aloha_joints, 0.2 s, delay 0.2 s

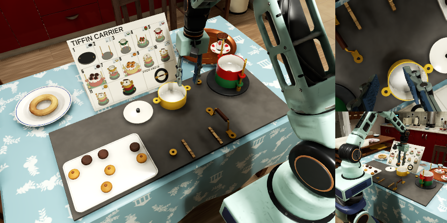R joints -6 39 -14 94 18 51 -4, 553 -21 179, -3 9 -100, 23 97 8, 49. Torso joints 392. Base. Camera -45 368 829, 58 -29 -76, -47 -88 -2
[-0.097, 0.689, -0.253, 1.636, 0.313, 0.895, -0.075, 0.36, 0.392, 0.000, 0.000, 0.000]

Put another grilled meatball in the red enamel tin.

[-0.271, 0.617, -0.165, 1.771, 0.262, 0.727, -0.094, 0.36, 0.392, 0.000, 0.000, 0.000]
